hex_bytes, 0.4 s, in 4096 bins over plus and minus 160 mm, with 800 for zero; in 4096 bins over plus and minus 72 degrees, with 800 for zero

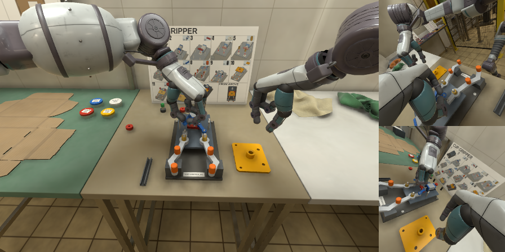R 204 277 392, 0 100 0, -48 0 88, 11, tips 21 36 153, 23 79 155, 8 55 93. L -7 306 430, -2 100 -5, -92 0 40, 0, tips 24 -44 133, 27 -69 135, 9 -55 84. Base. Camera 390, 0 60 80, 100 0 0

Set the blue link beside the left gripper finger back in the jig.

800800800800800800E9180080080080080080080080080081F8326BD7FB8017E4FFF800800800800800800800800800800800800
